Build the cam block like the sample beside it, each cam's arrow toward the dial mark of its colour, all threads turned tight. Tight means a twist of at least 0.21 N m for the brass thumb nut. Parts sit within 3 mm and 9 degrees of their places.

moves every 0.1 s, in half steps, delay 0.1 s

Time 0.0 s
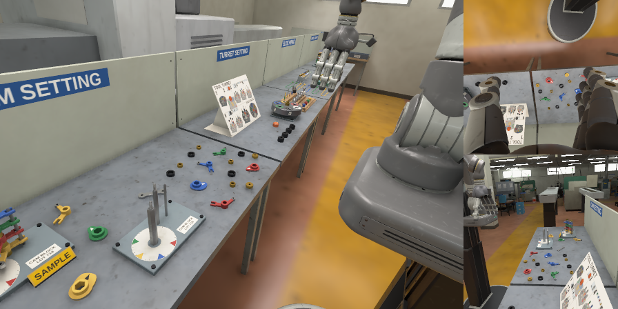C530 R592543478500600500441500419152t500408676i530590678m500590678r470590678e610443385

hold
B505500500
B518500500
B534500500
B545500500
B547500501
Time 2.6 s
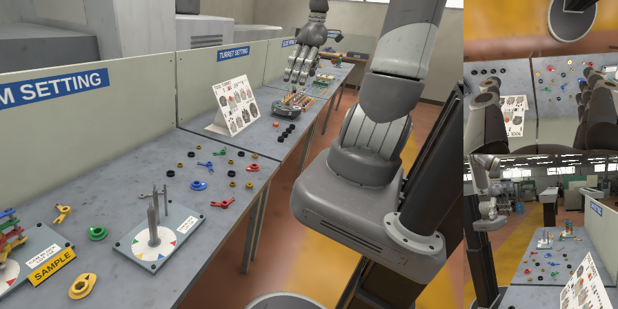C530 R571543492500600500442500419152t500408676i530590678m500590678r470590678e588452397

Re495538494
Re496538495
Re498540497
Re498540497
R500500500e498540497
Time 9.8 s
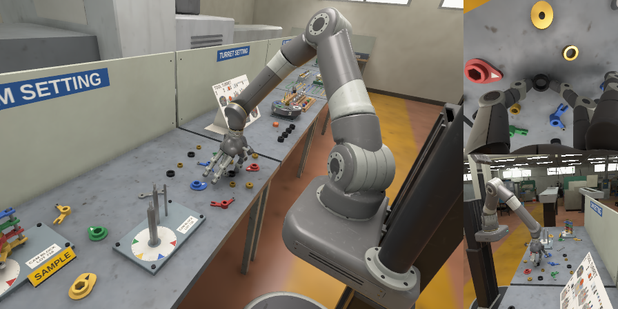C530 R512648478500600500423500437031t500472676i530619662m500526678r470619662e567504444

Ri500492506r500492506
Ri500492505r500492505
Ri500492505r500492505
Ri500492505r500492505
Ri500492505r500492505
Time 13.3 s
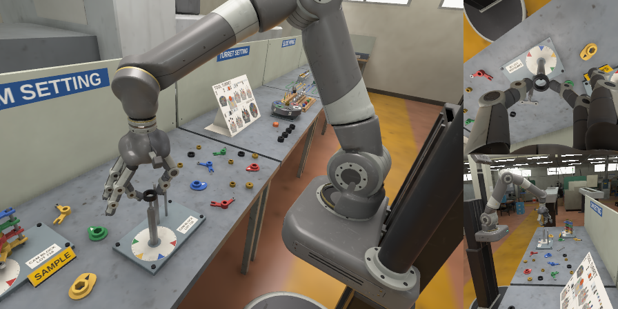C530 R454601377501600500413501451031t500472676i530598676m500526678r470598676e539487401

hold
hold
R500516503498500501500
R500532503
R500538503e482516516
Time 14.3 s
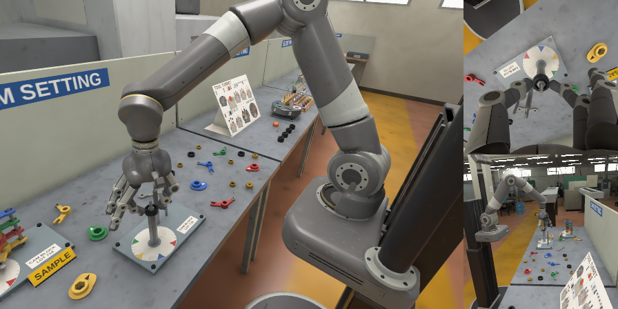C530 R454615378499600502413500451031t500472676i530598676m500527678r470598676e533491404

R505550494540500522500e481492429
R505548494541500524500e472502431
R504550495540500522500
R504554495536500520500
R502558496528500516500
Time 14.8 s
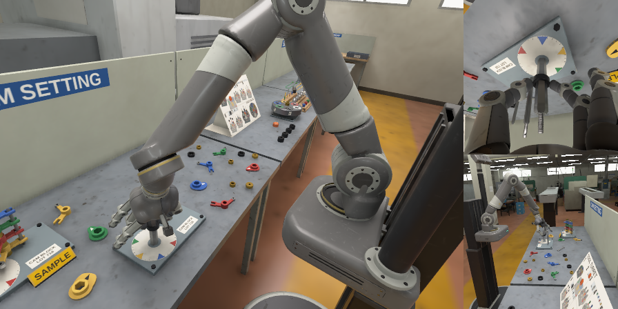C530 R454629377480591536412500452031t500472675i530598676m500527678r470598676e526491387

R502560499
R501554502501498502500
R501538502
R500522500t500504499m500493498
Rt500501500m500499500
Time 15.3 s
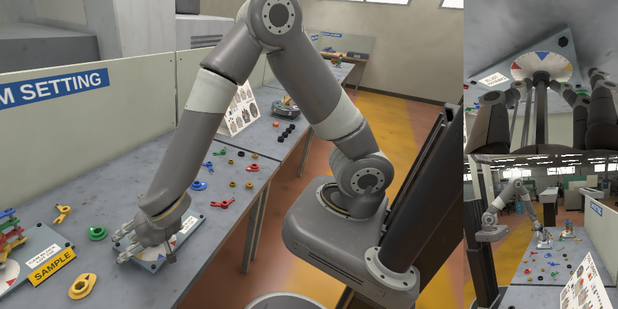C530 R454643376475587543413500451031t500472675i530598676m500527678r470598676e515499379

Rt500499500m500501500
Rt500497500m500503500
Rt500496500m500503500
Rt500496500m500504500
Rt500496500i500511494m500503500r500511494
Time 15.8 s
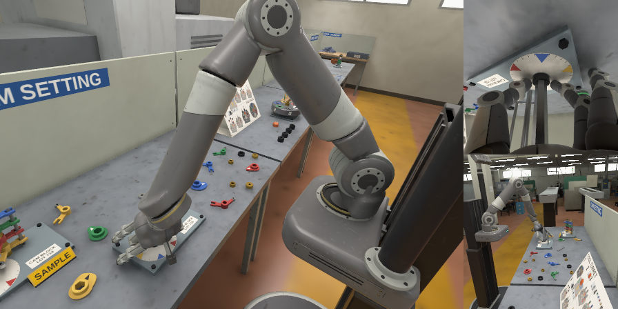C530 R454643376475587543413499451037t500469676i530598676m500530678r470598676e514500379

Ri500515491r500515491
R500490500t500498500i500514491r500514491
R500468500i500511492r500511492
R501442502i500511491r500511491
R501416502i500511491r500511491
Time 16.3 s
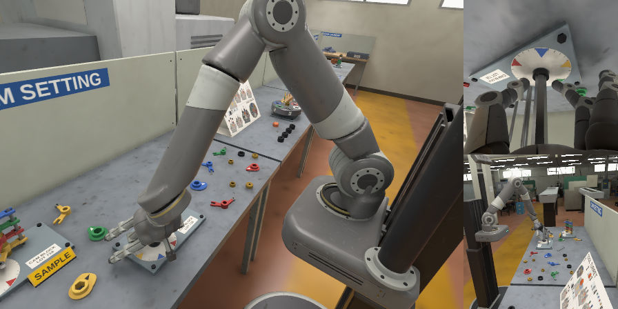C530 R454638376475587543413499451043t500466676i530615665m500532678r470615665e516498379

R500402500
R500398500
R497398500499504498500t500498500m500502500
R495396496499510498500i500501499r500501499
R488406491496522498500
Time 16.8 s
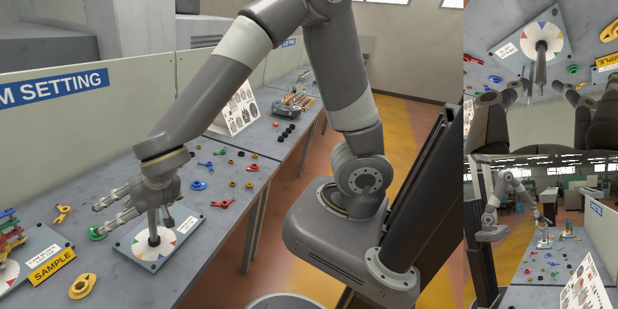C530 R454611376476587543412499452045t500465676i530624658m500533678r470624658e534485380

R477430480492542496500
R465462474489558496500e444530503
R460500470488566497500
R462524471487568500500
R465534471488566501500
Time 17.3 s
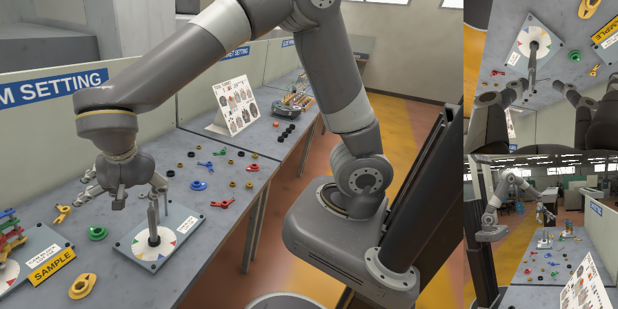C530 R447600370498592540400499498047t500464676i530625657m500534678r470625657e530488380

R465536471488564504500
R465536474488564504500
R468534474488566507500
R468534472489564509500
R469534473490564510500
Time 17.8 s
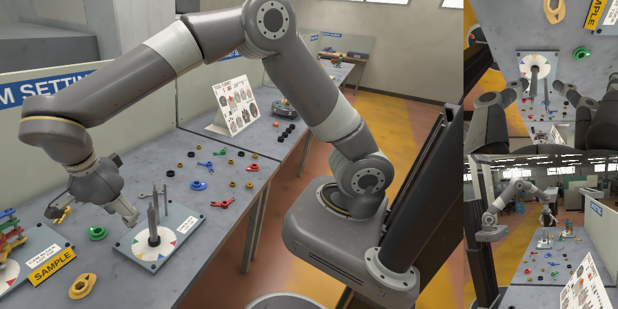C530 R438609362515596525418498558047t500464676i530625657m500534678r470625657e512502378

R469534473491564512500e470532508
R469534473493564513500
R469534473495564514500
R471534472495564514500
R471534472497564515500
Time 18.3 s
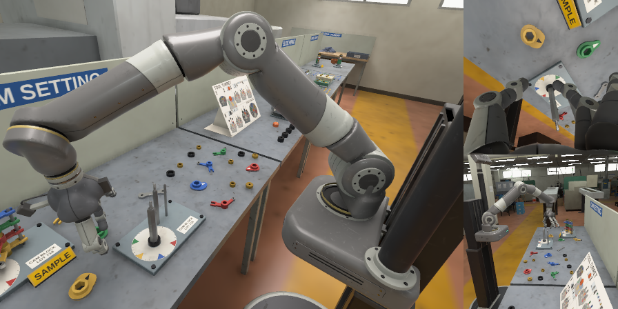C530 R430619353516598509468496595047t500464676i530625657m500534678r470625657e504511378

R471534472498564514500
R472534471501564514500
R471532469504564515500
R473532468505562514500e490516475
R476534473504554512500
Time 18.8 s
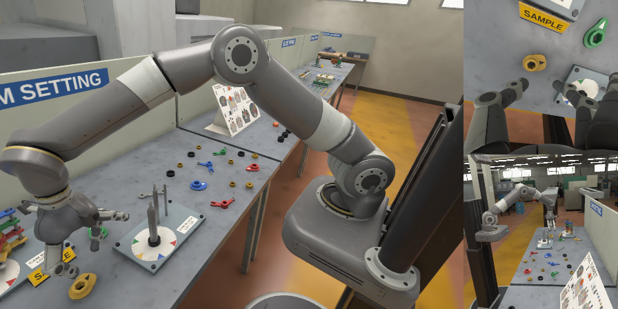C530 R421628345506600503529495595047t500464676i530625657m500534678r470625657e501515373

R485536484502536509500
R494530492501518504500
R499516498
hold
hold
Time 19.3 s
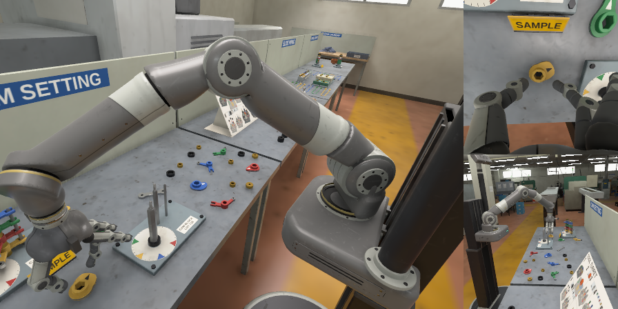C530 R418636342503600504551495586047t500464676i530625657m500534678r470625657e498520369

R500498500
R499504498
R498520497
R498534497
R499538498
R500536500t500507500m500493500
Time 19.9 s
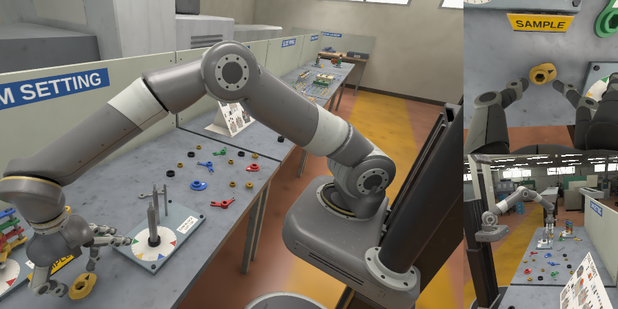C530 R418640341503600504551495586047t500464676i530625657m500534678r470625657e497522368

R502528499t500512500m500488500
R500518500t500512500m500488500
Rt500504499i500499501m500494498r500499501
R501504502t500507497i500494505m500486495r500494505
R501504502t500514494i500493506m500476490r500493506
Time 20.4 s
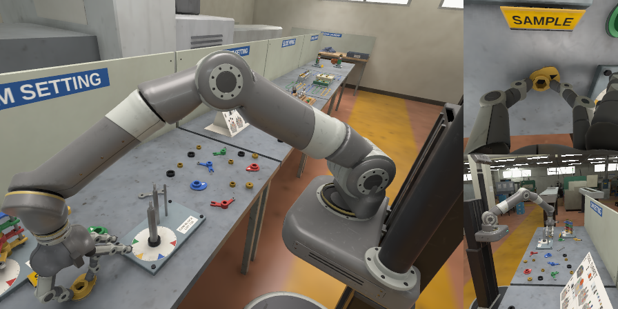C530 R418646341502600504551495586032t500472676i530624657m500527679r470624657e495525368

Rt500516494i500492506m500473489r500492506
Rt500518494i500492506m500473489r500492506
Ri500492506m500473490r500492506
Rt500517494i500492505r500492505
Ri500492505r500492505
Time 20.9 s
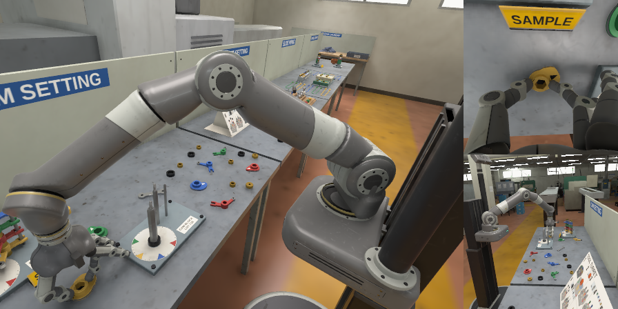C530 R418646341502600504551495586030t500473675i530613666m500526677r470613666e495525368

Ri500492505r500492505
Ri500492505r500492505
R500498500i500492505r500492505
R500492500i500493504r500493504
R500484500
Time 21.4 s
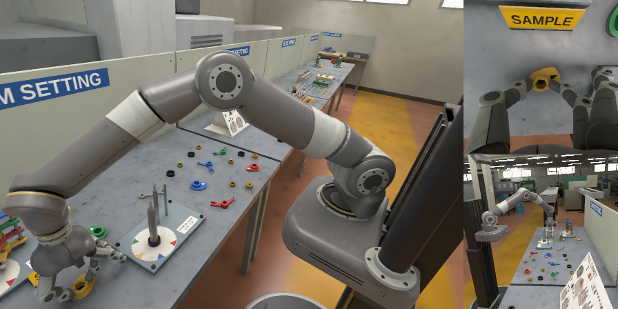C530 R418646341502600504551495586030t500473675i530601673m500526677r470601673e495525368

R500476500
R504468505500490500500
R514456515500470500500
R524450525500452500500
R529448528500440500500
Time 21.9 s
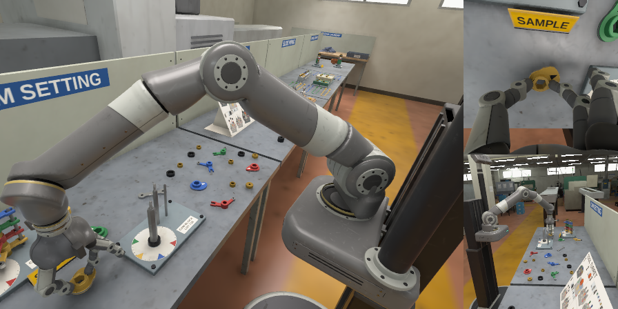C530 R419639342502600504542495591030t500473675i530597676m500526678r470597676e498520369

R530450530500436500500e532454541
R532450531500434500500
R533450533502434499500
R532448531502434499500
R530450530500434497500
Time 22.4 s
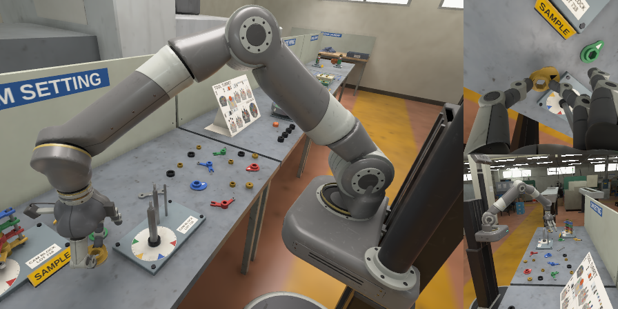C530 R427625351498600505482495598030t500473675i530597676m500526678r470597676e508507380

R530450532499436498500
R530450532499436498500
R532450531502434499500
R530450530502434499500e542472536
R532450531499434498500
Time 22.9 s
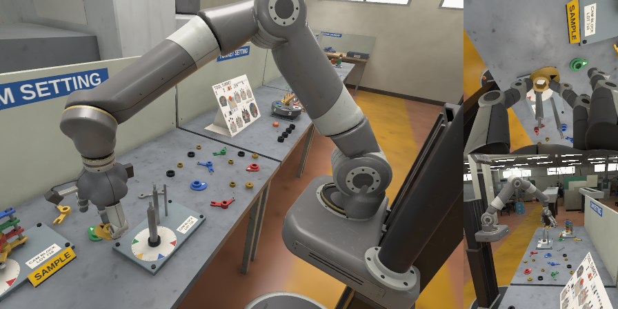C530 R436612359496600503427495568030t500473675i530597676m500526678r470597676e520496389

R531450534499434498500
R532450531502434499500
R530450530502436499500
R530452530499434498500
R530452532499434498500
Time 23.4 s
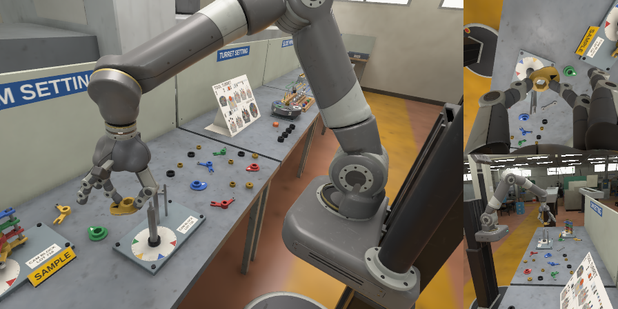C530 R444598368494600501401494512029t500473675i530597676m500526678r470597676e533488396

R530454532502434499500
R529472528502438499500
R528512526499444498500e518500529
R520544523499454498500e500512536
R510554513500476500500
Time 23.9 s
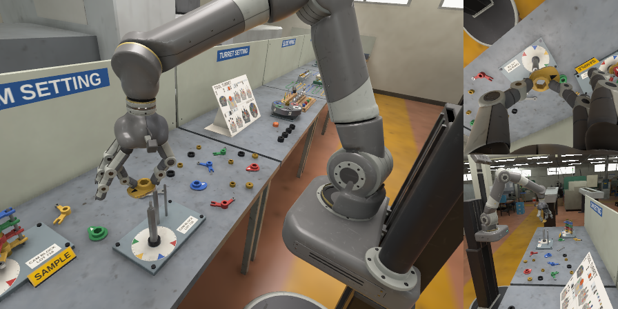C530 R453591376495600497412495453029t500473675i530597676m500526678r470597676e544485402

R504542502
R502520499500500500500
hold
hold
hold
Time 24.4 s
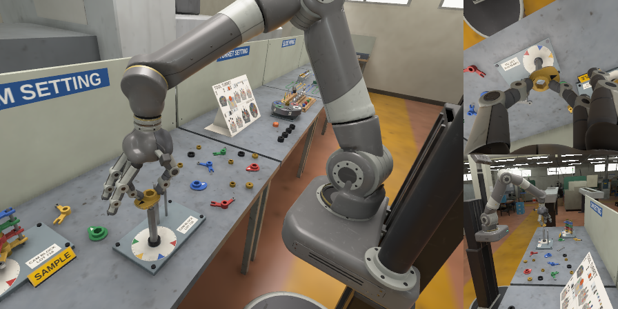C530 R454600377496600497418495444030t500473675i530597676m500526678r470597676e541487405

R500514500500498500500
R500532500
R500540500
R500538500
R501538502501500502500
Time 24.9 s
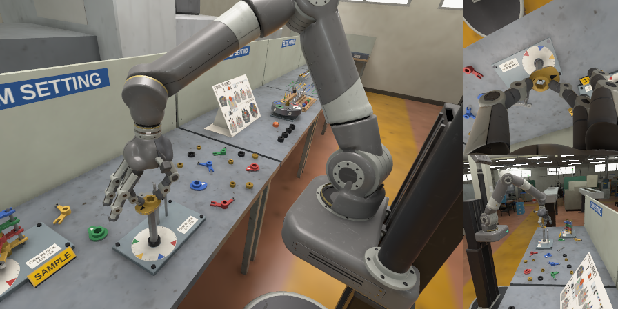C530 R454606377496600497418495443030t500473675i530597676m500526678r470597676e539489407

R502540499506500505500
R503546498518502514500
R505550496530502522500
R505550496534502524500e482490433
R505550496535502523500e472502444
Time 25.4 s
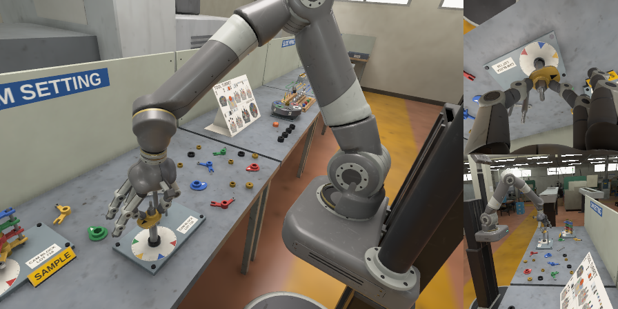C530 R454619377487599509418495443029t500473675i530597676m500526678r470597676e534489400

R505550496533502523500e463510442
R503554498523502517500e459516443
R502558499513500510500
R501552502
R501536502t500514495m500477491
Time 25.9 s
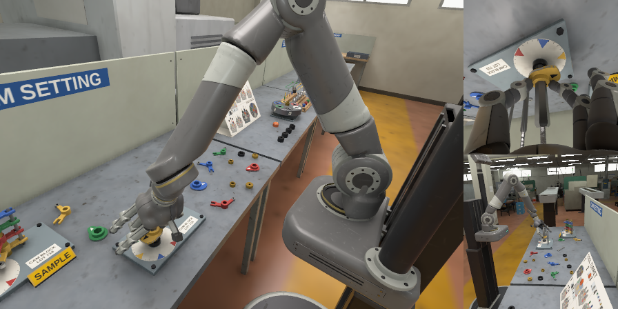C530 R454634376471590532418494443029t500473675i530597676m500526678r470597676e524492387

R501516502t500506498m500490497
Rt500499500m500501500
Rt500498500m500502500
Rt500497500m500503500
Rt500496500m500503500
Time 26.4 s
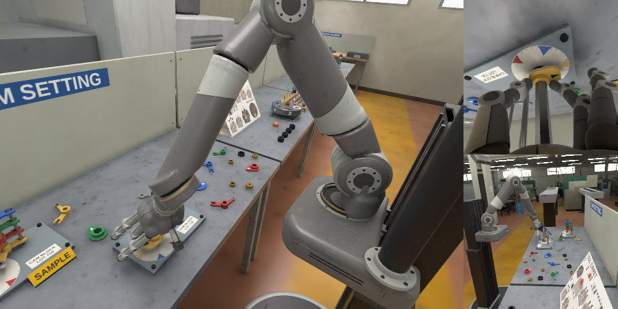C530 R455638377471590532418494443034t500471675i530597676m500528678r470597676e521495386

Rt500496500m500503500
R500498500i500506497r500506497
R500480500t500498500i500512493m500502500r500512493
R500454500t500498500i500516490r500516490
R500426500i500518487r500518487
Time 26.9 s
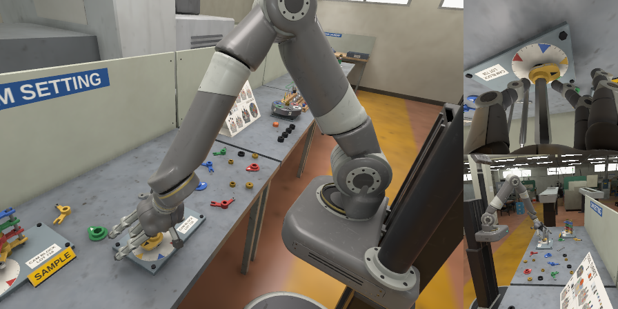C530 R454635376471590532418494443041t500467675i530605672m500532678r470605672e522494386

R500406500i500515489r500515489
R500398503i500511491r500511492
R499396506499502498500t500501500i500507494m500498500r500507494
R499400521498508497500i500503497m500497499r500503497
R497410545496512495500t500506499i500498502m500489497r500497502
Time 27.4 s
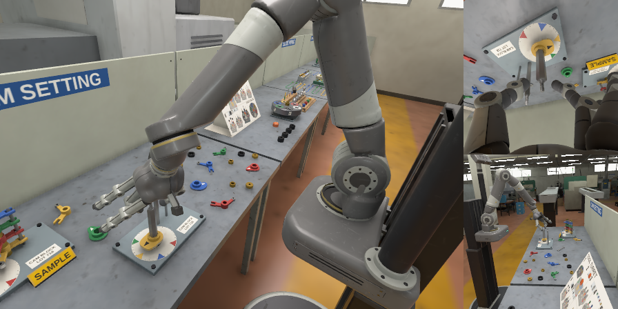C530 R454609377471590532418494443042t500466675i530623658m500531678r470623658e541483385

R499444577492520493500t500503500i500501499m500498500r500501499
R496482604491528492500t500505499i500499502m500492499r500499501
R495516618490532493500t500500501i500502498m500503502r500502498
R496534619488532494500
R499540617488532494500
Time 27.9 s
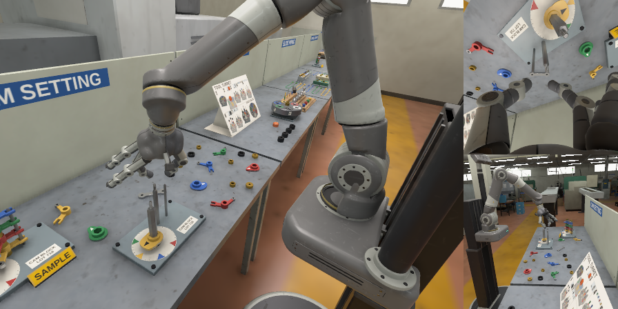C530 R454602402484594530407495464032t500470675i530623658m500525677r470623658e547481390

R499542617488532494500e467532568
R498544615489530496500
R499544617488530497500
R501542616489532499500
R499540617489532499500
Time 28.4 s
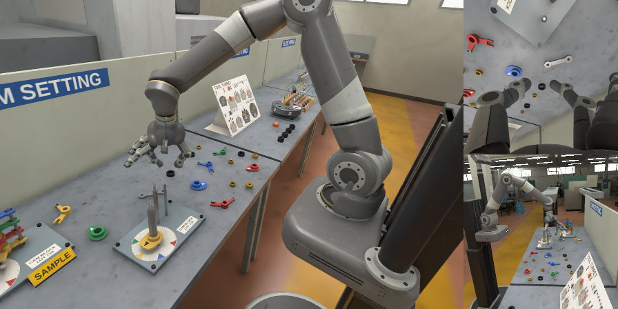C530 R454614434497598521400498494036t500469676i530625657m500528678r470624657e538490408

R499542617487530500500
R499542617487530503500
R502542617487532503500
R501542616488532501500
R499542614490530503500e491572570
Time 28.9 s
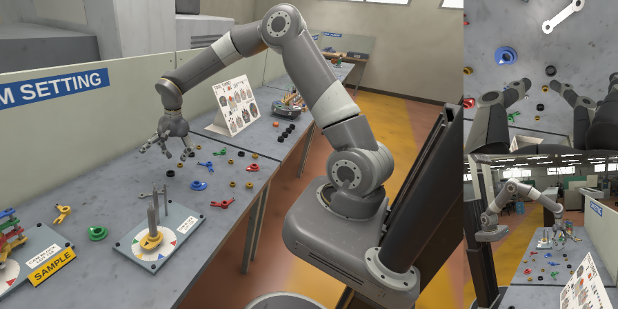C530 R454626466501600508403499525036t500469676i530625657m500528678r470624657e533505428

R500542608488528504500
R502540582491520505500
R501538544497512502500
R498524514
R498508501
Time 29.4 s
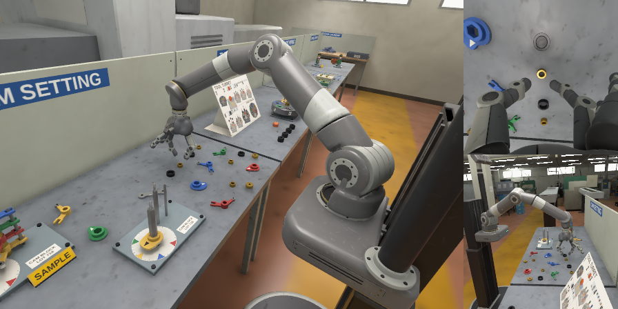C530 R454637488501600499410501544036t500469676i530625657m500528678r470624657e530523443

R500500500501500502500
hold
hold
R499510498
R498526497
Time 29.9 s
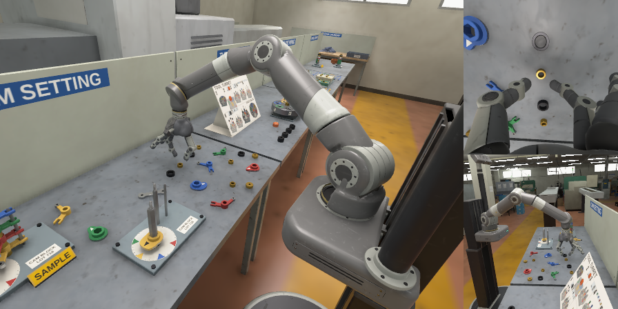C530 R454637488500600500410500544036t500469676i530625657m500528678r470624657e530523443

R498538497
R498540497t500502500m500497500
R499534498t500511500m500489500
R500522500t500512500m500488500
R502512499t500511500m500495500
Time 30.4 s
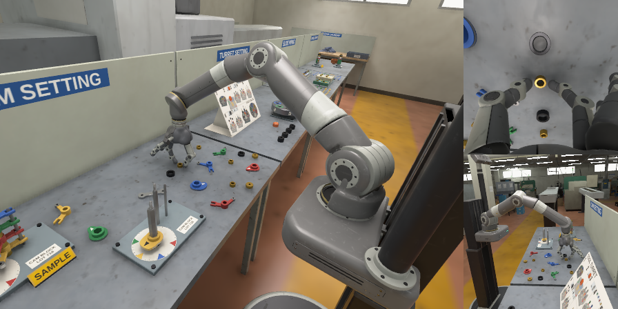C530 R453647487500600500410500544025t500474676i530625657m500522678r470624657e528528444

Rt500501500m500498499
R500504500t500502498i500498502m500493497r500499501
Rt500504497i500496504m500487495r500497503
Rt500507497i500493506m500486495r500493506
Ri500492506r500492506
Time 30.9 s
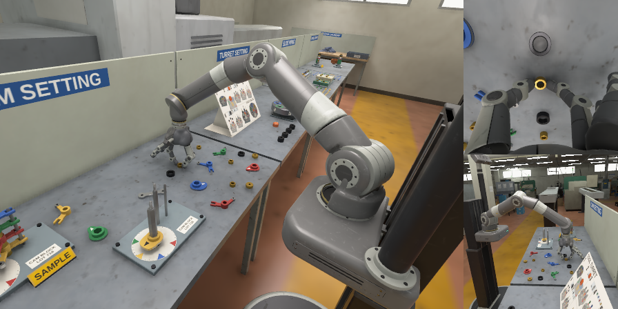C530 R453648487500600500410500544020t500476675i530622659m500520678r470623658e527529444

Ri500492506m500488496r500492506
Ri500492506r500492506
Ri500492505r500492505
Ri500492505r500492505
Ri500492505r500492505
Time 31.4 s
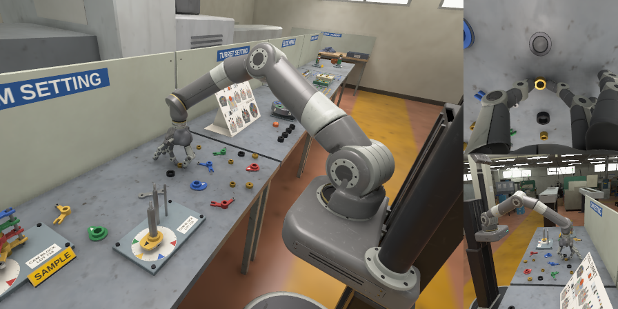C530 R454648487500600500410500544020t500477675i530610668m500520678r470610667e527529444

R500496500i500492505r500493504
R500490500i500492505r500493504
R500480500i500491504r500493504
R500474497500502500500
R499464473500510500500i500495502r500494503
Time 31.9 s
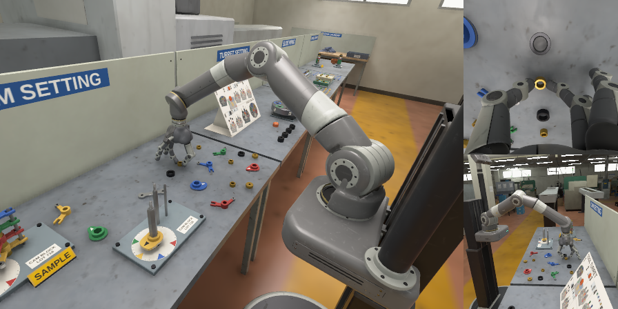C530 R454645487500600500410500544020t500476675i530597675m500520678r470600674e528527444

R498452438500522500500
R499444413500530500500
R497440401500534500500
R496442397500538500500e512434443
R498442396499538498500
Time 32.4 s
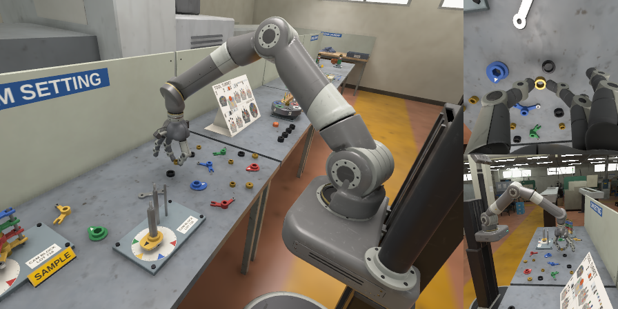C530 R453631467499600501424499565020t500476675i530594676m500520678r470595676e530512433

R498442396499538498500
R497442394499538498500
R497442394497538500500
R498440396497536500500
R498442398499536498500
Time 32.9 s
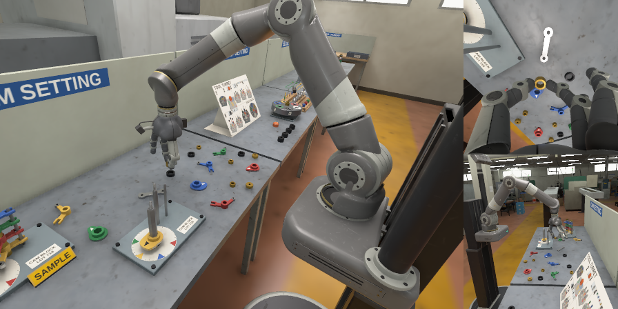C530 R452615438499600501452499588020t500476675i530594676m500520678r470595676e534496415

R496442397499538498500
R495442395499538498500
R498442396500536500500
R498456398498536501500
R498474406497534500500
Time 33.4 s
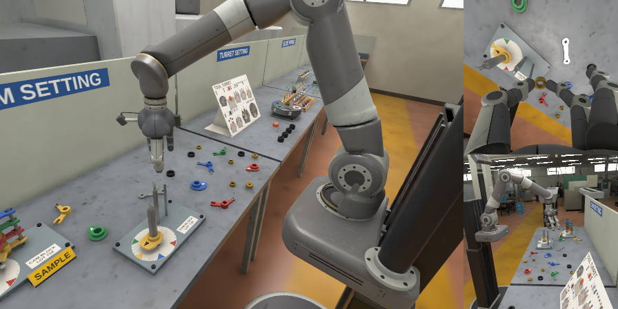C530 R452599409499600501486499599020t500476675i530594676m500520678r470595676e539486398

R498504436499524498500
R498530471
R500530493497502500500
hold
R500500500500500500500
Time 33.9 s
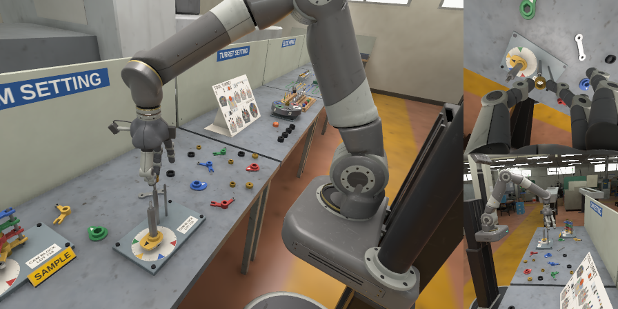C530 R451602397500600500501500600020t500476675i530594676m500520678r470595676e538485392

hold
R500502500
R500512500
R499526496
R498536497e487510513
